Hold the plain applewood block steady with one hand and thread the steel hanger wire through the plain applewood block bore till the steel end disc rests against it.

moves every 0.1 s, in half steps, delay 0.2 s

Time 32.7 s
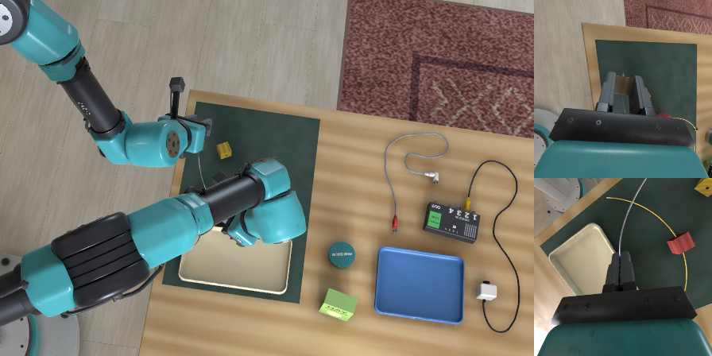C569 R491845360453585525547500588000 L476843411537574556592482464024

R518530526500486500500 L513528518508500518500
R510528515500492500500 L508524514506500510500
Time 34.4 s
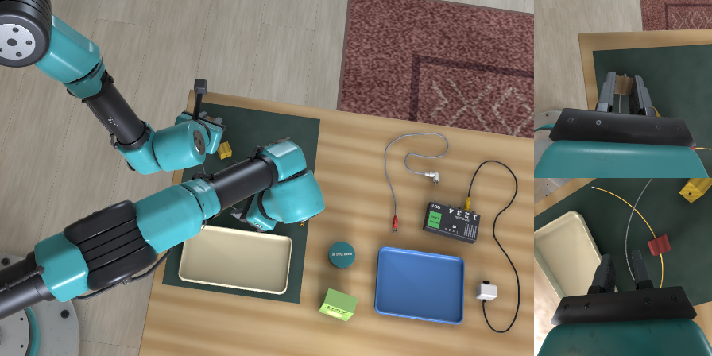C569 R497844366451585519536500593029 L480851416524575562593500464024

R517422494500500500505
R512436495
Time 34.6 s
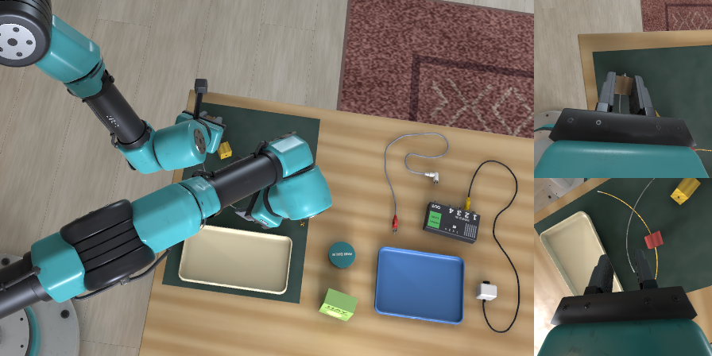C569 R500835365451585519536500593036 L480852417524575562593500464024

R506460497
R503482499
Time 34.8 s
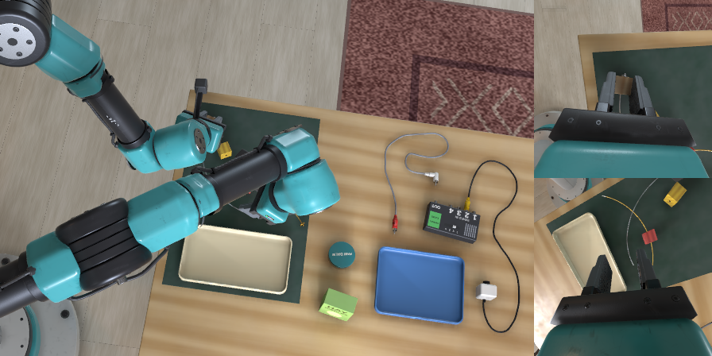C569 R501827364451585519536500593041 L480851417524575562593500464024

hold
hold
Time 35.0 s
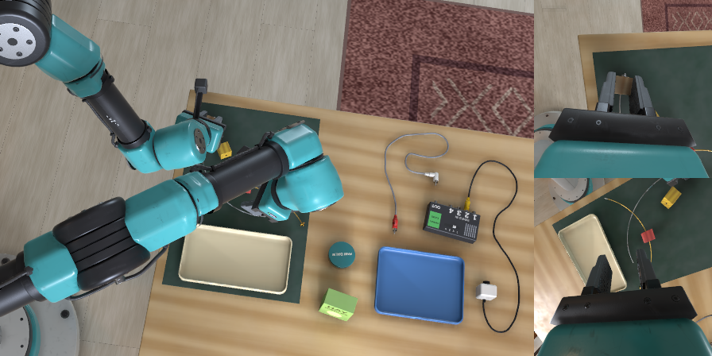C569 R502823364451585519536500593041 L480852417524575562593500464024

hold
L500500500500500500512
hold
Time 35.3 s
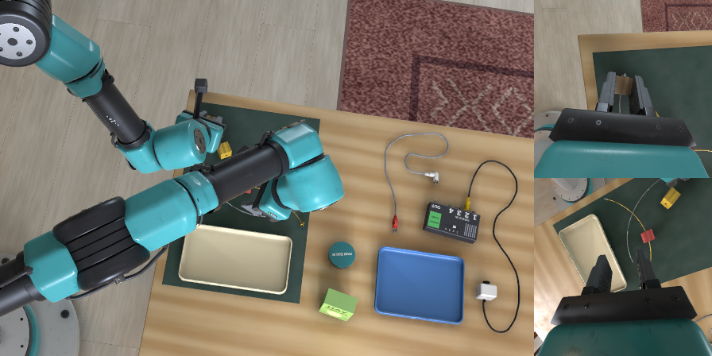C569 R502823364451585519536500593041 L480852417524575562593500464024

hold
hold
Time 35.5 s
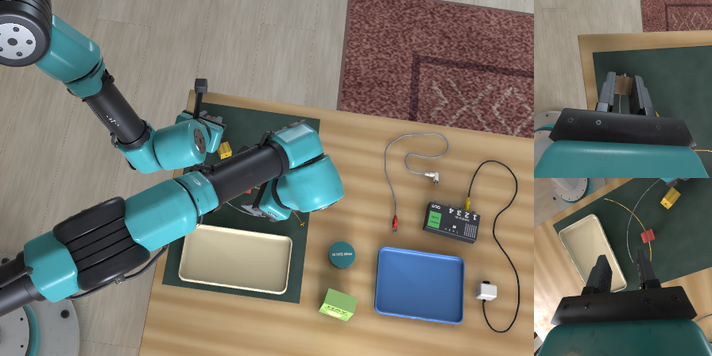C569 R502823364451585519536500593041 L480852417524575562593500464025

L499492497
L498478492
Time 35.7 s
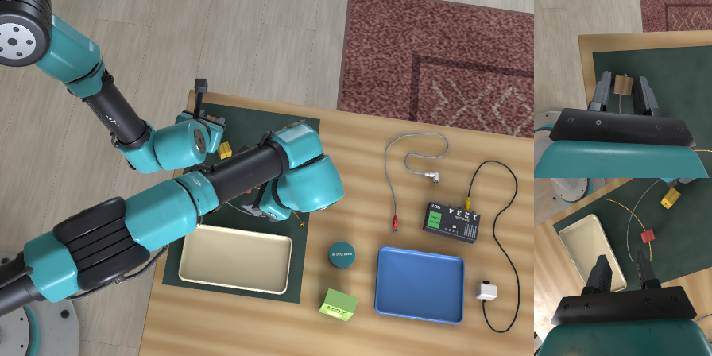C569 R502823364451585519536500593041 L480852417524575562593500464036

L494460485500500500507
L492446482
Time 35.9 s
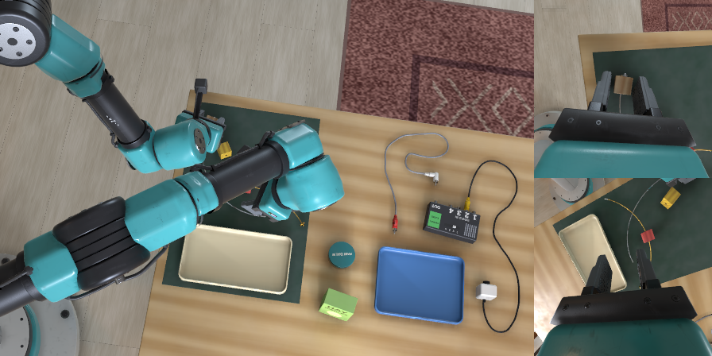C569 R502824364451585519536500593041 L480851417524575562593500464036

L490430476500500500508
L489424474
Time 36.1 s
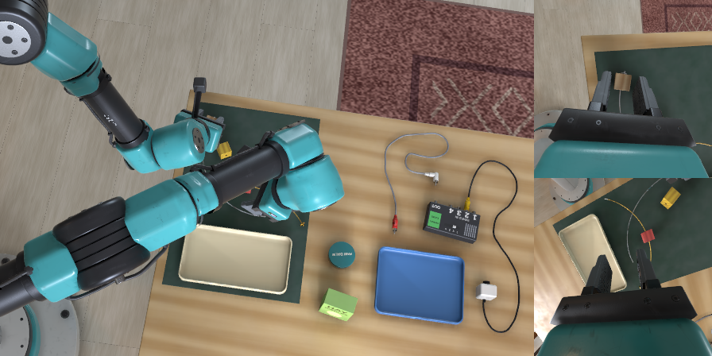C569 R502824364451585519536500593041 L479847415524575562593500464040

L491428475
L492440482
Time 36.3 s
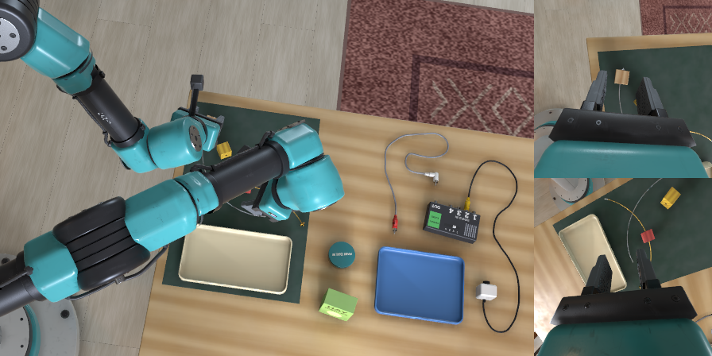C569 R502824364451585519536500593041 L478840413524575562593500464048

L495458488
L498484495
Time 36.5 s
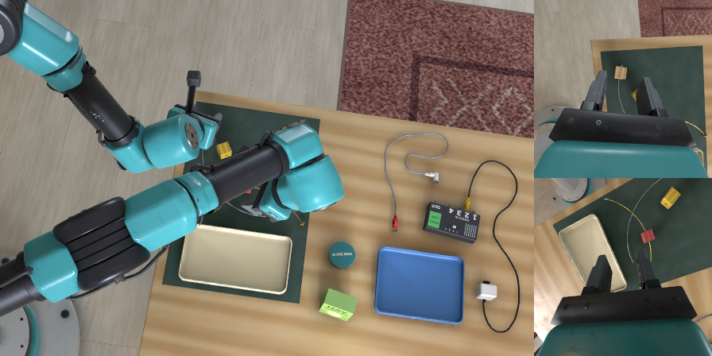C569 R502823364451585519536500593041 L477832410525575562593500464048

L499498497499500502503
hold
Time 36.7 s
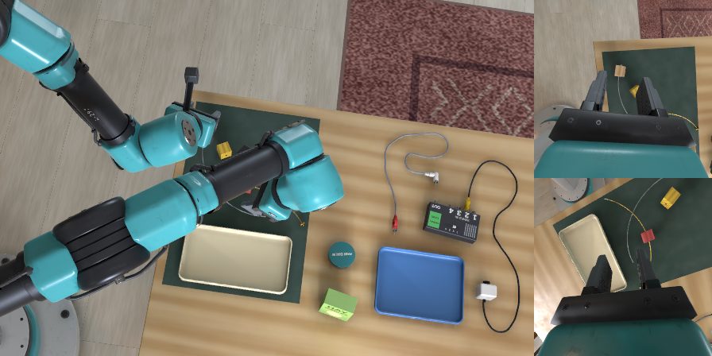C569 R502823364451585519536500593041 L476826409525575562593499464048

hold
hold
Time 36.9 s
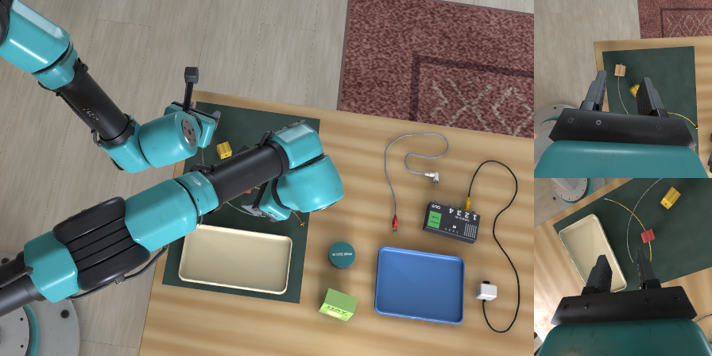C569 R502824364451585519536500593041 L476826408524575562593500464051

hold
hold
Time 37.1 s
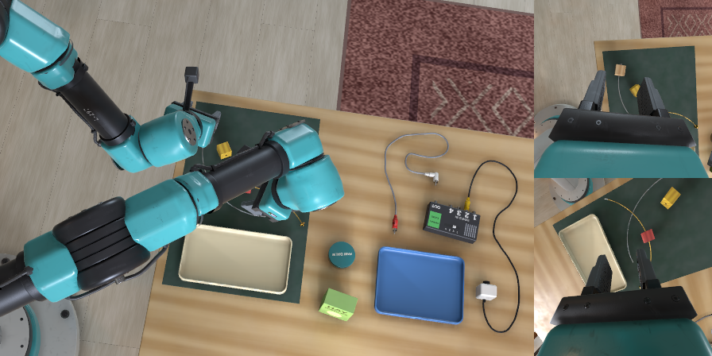C569 R502823364451585519536500593041 L476826408524575561593500464051

hold
hold
